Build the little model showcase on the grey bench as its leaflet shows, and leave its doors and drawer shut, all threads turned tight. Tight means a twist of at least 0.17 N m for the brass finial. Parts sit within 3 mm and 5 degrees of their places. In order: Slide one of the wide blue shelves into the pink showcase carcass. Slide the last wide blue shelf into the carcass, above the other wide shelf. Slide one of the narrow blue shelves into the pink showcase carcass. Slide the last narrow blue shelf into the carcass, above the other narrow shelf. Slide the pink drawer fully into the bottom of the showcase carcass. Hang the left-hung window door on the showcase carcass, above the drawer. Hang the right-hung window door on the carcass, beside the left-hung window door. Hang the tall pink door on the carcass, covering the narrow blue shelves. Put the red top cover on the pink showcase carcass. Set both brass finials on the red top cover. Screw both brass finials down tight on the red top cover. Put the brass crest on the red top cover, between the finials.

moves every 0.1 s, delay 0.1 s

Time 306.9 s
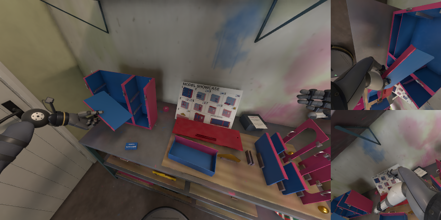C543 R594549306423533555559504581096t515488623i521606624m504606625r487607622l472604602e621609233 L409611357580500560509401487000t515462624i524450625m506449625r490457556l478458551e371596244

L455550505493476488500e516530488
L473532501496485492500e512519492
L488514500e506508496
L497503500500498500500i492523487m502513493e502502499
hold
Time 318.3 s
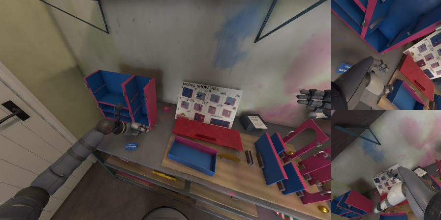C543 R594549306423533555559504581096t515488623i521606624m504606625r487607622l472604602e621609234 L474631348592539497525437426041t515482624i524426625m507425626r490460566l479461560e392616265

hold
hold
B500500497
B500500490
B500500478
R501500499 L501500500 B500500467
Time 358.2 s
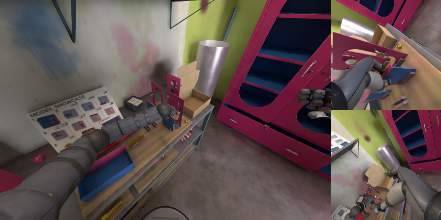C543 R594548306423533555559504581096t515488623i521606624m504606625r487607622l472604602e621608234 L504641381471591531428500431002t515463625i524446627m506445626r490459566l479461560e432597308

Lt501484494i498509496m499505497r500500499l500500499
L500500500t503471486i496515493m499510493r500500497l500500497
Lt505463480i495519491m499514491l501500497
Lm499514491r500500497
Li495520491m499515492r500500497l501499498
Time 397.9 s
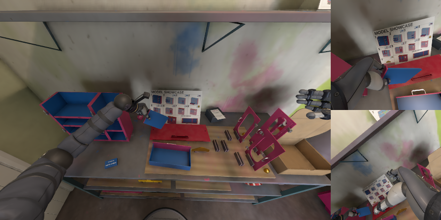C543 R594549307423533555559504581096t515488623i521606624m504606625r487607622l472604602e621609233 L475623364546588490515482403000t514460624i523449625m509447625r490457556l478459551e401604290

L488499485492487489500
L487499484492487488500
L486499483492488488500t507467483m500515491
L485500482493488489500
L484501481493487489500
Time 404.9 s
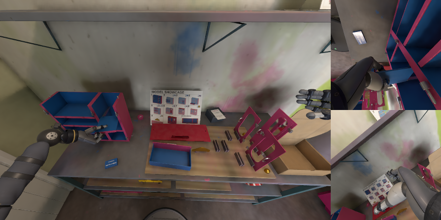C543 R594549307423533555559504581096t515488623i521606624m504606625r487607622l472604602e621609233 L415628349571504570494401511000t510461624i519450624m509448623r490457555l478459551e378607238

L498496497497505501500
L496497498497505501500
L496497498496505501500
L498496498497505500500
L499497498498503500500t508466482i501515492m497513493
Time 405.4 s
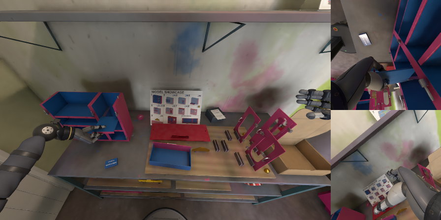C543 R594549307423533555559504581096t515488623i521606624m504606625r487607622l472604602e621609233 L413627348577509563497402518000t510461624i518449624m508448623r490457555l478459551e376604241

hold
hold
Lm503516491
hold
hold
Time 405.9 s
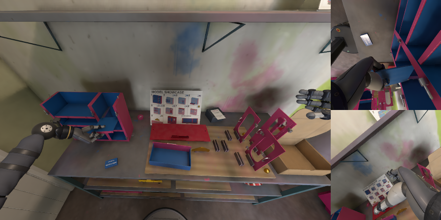C543 R594549307423533555559504581096t515488623i521606624m504606625r487607622l472604602e621609233 L413626348578510562497402519000t512460623i522448625m505447624r490457555l478459551e376603242

L499500500501501501500t504467483i497517492m499515491
L499501500502502501500
L498501501503502501500
L498502501504502501500m497513493
L498502501505502501500
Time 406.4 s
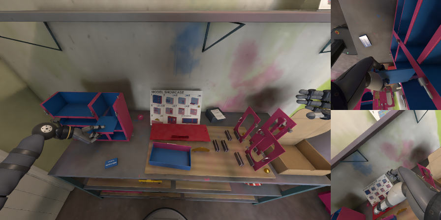C543 R594549307423533555559504581096t515488623i521606624m504606625r487607622l472604602e621609233 L413627348579508560499401515000t511460623i521449624m509447624r490457555l478459551e376604242

L498502501505503501500
L498501501504503501500
L498501501504503501500
L499502501504502501500m496515492
hold
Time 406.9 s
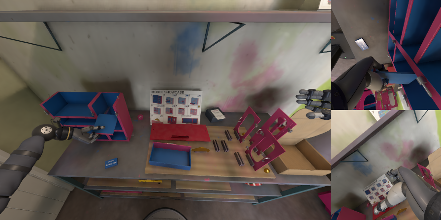C543 R594549307423533555559504581096t515488623i521606624m504606625r487607622l472604602e621609233 L412628348582505557501400507000t510460623i521450624m509446625r490457555l478459551e377605242

L500500500501501500500t508468484m498518490
Lm503521487
hold
Lm500518489
hold
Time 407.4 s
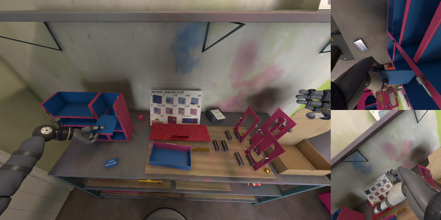C543 R594549307423533555559504581096t515488623i521606624m504606625r487607622l472604602e621609233 L412628348583505556502400506000t509460623i521450624m506446625r490457555l478459551e377606242

L500500500499500500500
L500499500497500499500
L499499501495500498500
L499499502494500498500
L500499503494500498500
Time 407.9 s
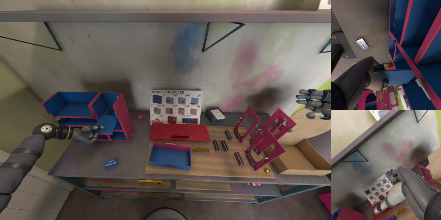C543 R594549307423533555559504581096t515488623i521606624m504606625r487607622l472604602e621609234 L411628349583506556499401512000t509460623i521449624m505446625r490457555l478459551e377605245

L500499503495500498500
L500499503496500498500
L500499504
L500499506499500499500
L500500506499500500500
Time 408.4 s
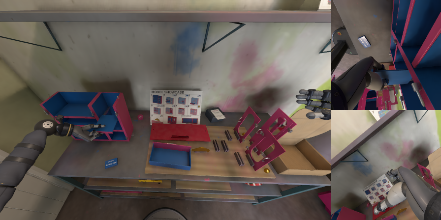C543 R594549307423533555559504581096t515488623i521606624m504606625r487607622l472604602e621609234 L411628351583508555497402519000t509460623i521449624m505446625r490457555l478459551e377604249

L501500506
L501500506
L501500505t508468484i498517491
L500500505499500500500
L500499505
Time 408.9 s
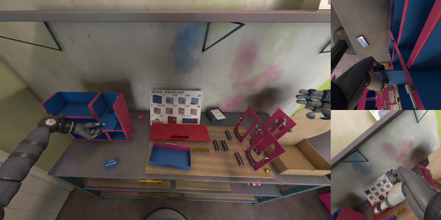C543 R594549307423533555559504581096t515488623i521606624m504606625r487607622l472604602e621609234 L412628354583508555497402520000t509460623i521450624m505446625r490457555l478459551e378605253

L500499506
L500500506
L500500506
L500500505
L500499505
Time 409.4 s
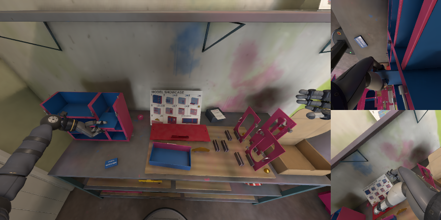C543 R594549307423533555559504581096t515488623i521606624m504606625r487607622l472604602e621609233 L412628358583509555497402520000t509460623i521450624m505446625r490457555l478459551e379605256

L501500505499500500500
L501501505
L500500506499499500500
L500500505498499500500
L500501505498500500500
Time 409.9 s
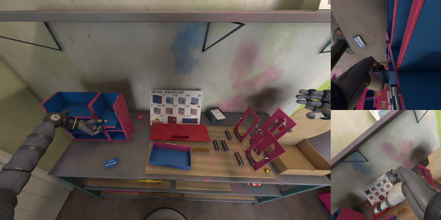C543 R594549307423533555559504581096t515488623i521606624m504606625r487607622l472604602e621609233 L412628360583510555497402522000t509460623i521450624m505446625r490457555l478459551e380605259

hold
L500500502
hold
hold
Lt507473488i499514493m499516490
Lt503488496i500506497m500507496
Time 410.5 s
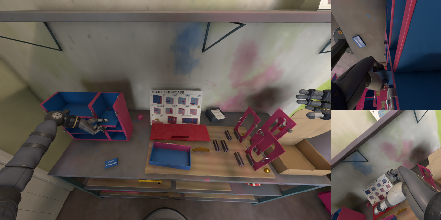C543 R594549307423533555559504581096t515488623i521606624m504606625r487607622l472604602e621609234 L412629362583510555497403523000t509460623i521450624m506446625r490457555l478459551e381605261

Lt501500500i501500500m499500500
Lt501501500i502498500m499498500
Lt501503500i500497500m499497500
Lt501503500i500496500m500496500
Lt504505500i501493500m500495500r500502503l500501503
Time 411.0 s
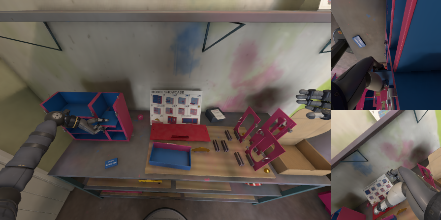C543 R594549307423533555559504581096t515488623i521606624m504606625r487607622l472604602e621609234 L412629362583510555497403523003t509463623i521447624m505443625r490457555l478459551e381605261

Lt504504501i502494501r500502506
Lt504502501i502496501m501497500r500501505l501502506
L500500498501499500500t503501501i502498501r500501507l501501504
L501500497502497501500t502500500m500501500l500500502
L501500495505494502500m500501500r500501503l500500502
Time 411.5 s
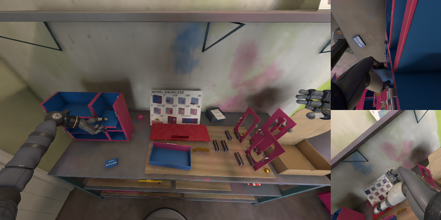C543 R594549307423533555559504581096t515488623i521606624m504606625r487607622l472604602e621609233 L412629361582510556497403522013t514467624i523440626m506438625r490459563l479461557e380605259

L501500494507493502500t501500500r500500502
L502500493507492502500l501501502
L503500493507492502500l501500502
L503501493508492502500
L502501494508492502500l500500501
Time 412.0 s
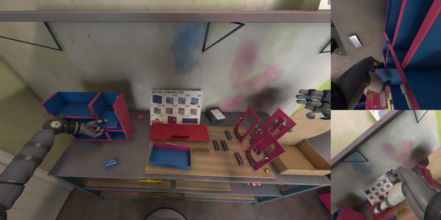C543 R594549307423533555559504581096t515488623i521606624m504606625r487607622l472604602e621609234 L413629359574506567498401511013t515467624i524439626m506439625r490460566l479461559e379607249

L502500495506493501500
L501500496505495501500
hold
L500500499m500501500
hold
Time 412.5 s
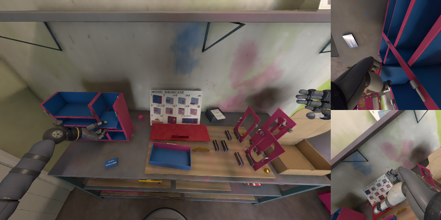C543 R594549307423533555559504581096t515488623i521606624m504606625r487607622l472604602e621609234 L413629357567500575500400501013t515467624i523439626m506438625r490460566l479461560e380609241

hold
Lt500497500i500503500
Lt500495500i500506500
Lt500495500
Lt500495500i500501500
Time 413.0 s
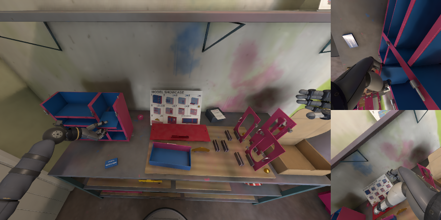C543 R594549307423533555559504581096t515488623i521606624m504606625r487607622l472604602e621609234 L413629357567500574500400501007t515463624i524443626m506439625r490460566l479461560e380609241

Lt500495500m500499500
Lt500495500
Lt500498499i500504499m500501500
Lt501489495i499510497m500507497r500500498l500500498
Lt503477488i497516494m499513494r500500497l501500497
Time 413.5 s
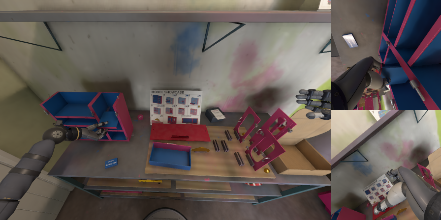C543 R594549307423533555559504581096t515488623i521606624m504606625r487607622l472604602e621609234 L413629357567501574500400501002t515459624i524443626m506439625r490460566l479461560e380609241

Lt505468482i496519492m499515492
Lr500500497l501499497
Lm499514493r500500497
Li491515493l500500498
Lr500500497l500500498
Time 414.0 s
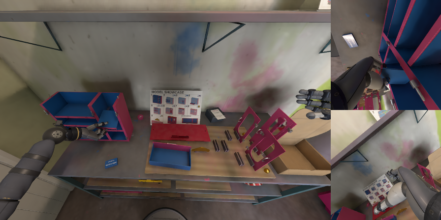C543 R594549307423533555559504581096t515488623i521606624m504606625r487607622l472604602e621609234 L413629357567500574500400501000t515457623i529447625m506442624r490460561l479460555e380609241

hold
Li491516492m499515492r500499497l500499498
L500499500499500499500
L500498500497500499500
L500498501495501498500t507469482r499499498l500499498
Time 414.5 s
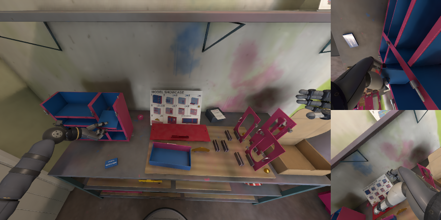C543 R594549307423533555559504581096t515488623i521606624m504606625r487607622l472604602e621609234 L413629357567501574499400503000t514457623i529447625m506442624r490459558l479460552e379609241

L499497502494502497500
L499497502493502496500i491517491
L499496501493502496500t507469483i491518491r500498499
L499497502493501496500
L500496503493501497500t509470483i497519491
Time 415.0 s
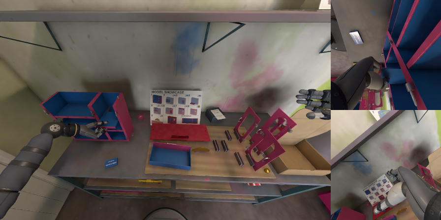C543 R594549307423533555559504581096t515488623i521606624m504606625r487607622l472604602e621609233 L413627358569506572492402516000t513456623i521445625m506442624r490457556l478459551e378606247

L500498504495501498500
L500499505
L500500506
L501500505499500500500
L500499505
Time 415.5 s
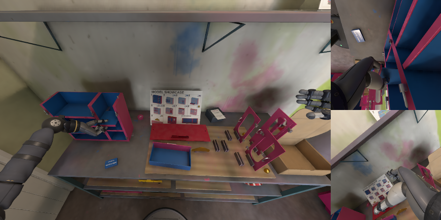C543 R594549307423533555559504581096t515488623i521606624m504606625r487607622l472604602e621609233 L413627360570508571491403520000t514456623i522445625m506442624r490457556l478459551e378606251

L500499506
L501500506499500500500
L501500506
L500501506
L500501506499500500500
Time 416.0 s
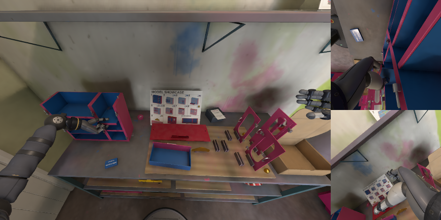C543 R594549307423533555559504581096t515488623i521606624m504606625r487607622l472604602e621609234 L413627363570509571491403522000t514456623i522445625m506442624r490457556l478459551e379606255

L500501505
L500500505499500500500
L500501504
hold
hold
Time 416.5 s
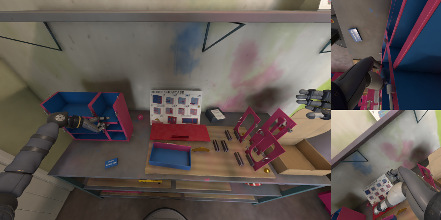C543 R594549307423533555559504581096t515488623i521606624m504606625r487607622l472604602e621609234 L413627366570510571491403523000t514456623i522445625m506442624r490457556l478459551e380606258

hold
Lt505484493i499509496m499508496
Lt499500500i500501500m500501500
Lt500501500i500499500m500499500
L500500500t501502500i500497500m500498500
Lt501503500i499496500m500496500
Lt501510500i500491500m500492500r500501502l500501501
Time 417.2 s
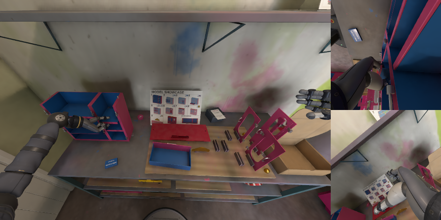C543 R594549307423533555559504581096t515488623i521606624m504606625r487607622l472604602e621609233 L413627366570510571491403523004t513460623i522442626m506439625r490457556l478459551e380606258

Lt501520501i501484500m500483500r500504503l500502505
Lt501518501i502486500m500487501r500501505
Lt501512501m500494501r500501504
Lt501505500r500500506l501500502
Ll501500502
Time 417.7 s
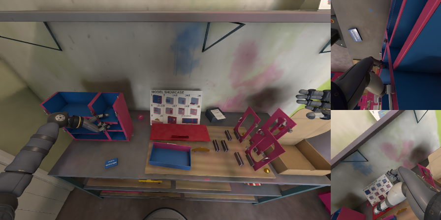C543 R594549307423533555559504581096t515488623i521606624m504606625r487607622l472604602e621609234 L413627366570510571491403523039t515479624i523426626m506424626r490459561l478461556e380606258

Lr500500504
Lt500501500r500500502l500500502
Ll500500502
L500501497
L500504493501500500500
L500505488504499502500
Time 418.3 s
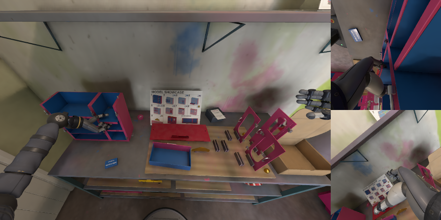C543 R594549307423533555559504581096t515488623i521606624m504606625r487607622l472604602e621609233 L413628364570510571491403523040t515481624i523426626m506425626r490460566l478461559e380606256

L500503483509499504500
L500502480512498504500
L501501479513498505500
L501505483511498504500
L500512490507499503500
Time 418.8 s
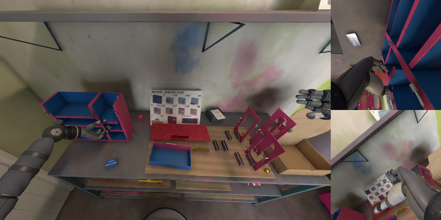C543 R594549307423533555559504581096t515488623i521606624m504606625r487607622l472604602e621609234 L413630355567501574498400503040t515481624i523426626m506425626r490460566l478461559e379609240

L499517497
L499517503
L500512508
L500506512
L500501513
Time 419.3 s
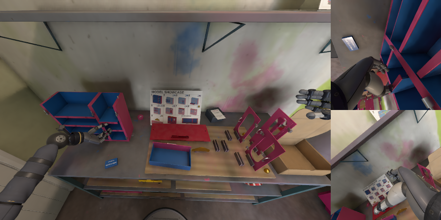C543 R594549307423533555559504581096t515488623i521606624m504606625r487607622l472604602e621609234 L413637357567500574499400500040t515481624i523426626m506425626r490460566l478461559e382612241

L501500513
L501500510
L500500507
L499500504
hold
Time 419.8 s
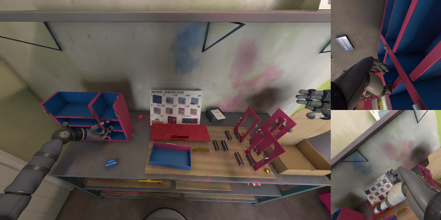C543 R594549307423533555559504581096t515488623i521606624m504606625r487607622l472604602e621609233 L413637362567500574499400501040t515481624i523426626m506425626r490460566l478461559e383613245

L500500498
L500500494
L500500492
L500499491
L500500493
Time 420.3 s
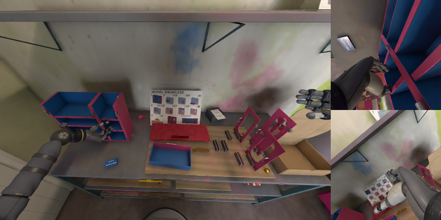C543 R594549307423533555559504581096t515488623i521606624m504606625r487607622l472604602e621609234 L413637359567500574500400501040t515481624i523426626m506425626r490460566l478461559e382612243

hold
hold
hold
hold
L500500496
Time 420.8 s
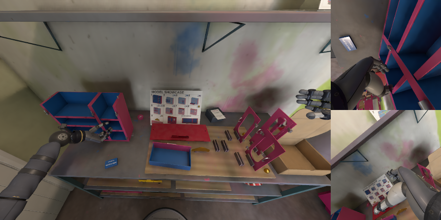C543 R594549307423533555559504581096t515488623i521606624m504606625r487607622l472604602e621609233 L413637358567500574500400501040t515481624i523426626m506425626r490460566l478461559e382612242

L500500491
L502500486501501501500
L505500483502504502500
L509500481502507504500
L514501482502510506500
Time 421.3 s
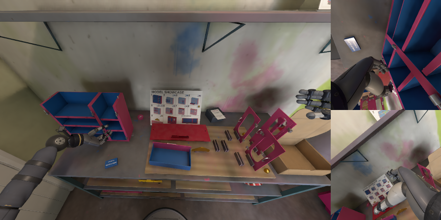C543 R594549307423533555559504581096t515488623i521606624m504606625r487607622l472604602e621609234 L415637350571501571503400499040t515481624i523426626m506425626r490460566l478461559e381611235

L518501485503513507500
L520502487504515508500
L521502488504515508500
L522502489504515509500
L523501489503515509500
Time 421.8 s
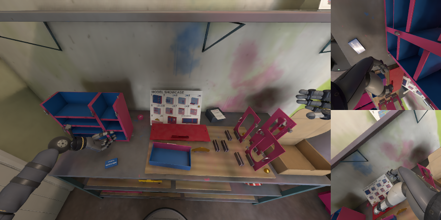C543 R594549307423533555559504581096t515488623i521606624m504606625r487607622l472604602e621609234 L426638342586509550517402489040t515481624i523426626m506425626r490460566l478461559e379609235

L523501490503515508500
L520501492503514508500
L517501494503512507500
L512500496502508504500
L507500497501505502500
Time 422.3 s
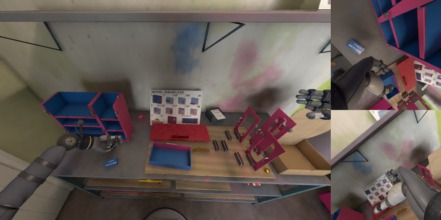C543 R594549307423533555559504581096t515488623i521606624m504606625r487607622l472604602e621609233 L437639337594519530525406479040t515481624i523426626m506425626r490460566l478461559e378608239

L503500498500503502500
L501500499500501501500
hold
hold
L503499499500502501500t500495500i500505500m500506500
L507498498501504502500
